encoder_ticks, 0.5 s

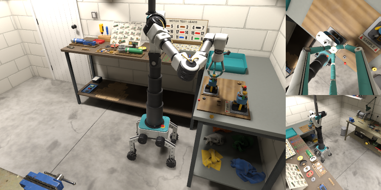R joints 56 48 -63 130 74 -90 164, 458 -93 1013, 4 25 -97, 2 -97 -25, 20, tips 0 -16 199, 15 7 198, -15 7 198. Torso joints 475. Base. Camera 248 -1418 1658, -21 81 -54, 97 23 -2
2685,2597,1328,3531,2893,1029,3915,20,0,-16,199,15,7,198,-15,7,198,475,0,0,2048

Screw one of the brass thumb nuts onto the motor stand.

2732,2616,1281,3533,2913,1064,3193,26,0,-19,199,18,9,199,-17,9,199,475,0,0,2048
